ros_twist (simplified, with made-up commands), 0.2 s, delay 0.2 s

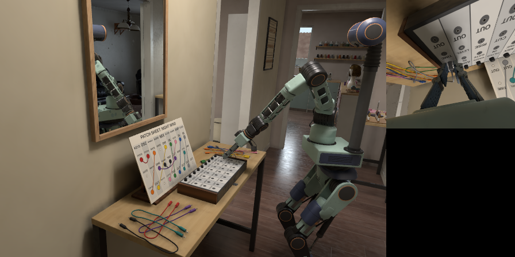R 548 22 879, 56 -29 -78, 47 89 1, 19. Base. Camera 623 1502 1450, 8 -96 -28, -99 -9 3

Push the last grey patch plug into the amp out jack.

twist: {linear: {x: -0.001, y: -0.006, z: 0.062}, angular: {x: 0.00, y: 0.00, z: 0.00}}
gripper: {position: 0.024}
cmd_vel: {linear: {x: 0.000, y: 0.000}, angular: {z: 0.00}}
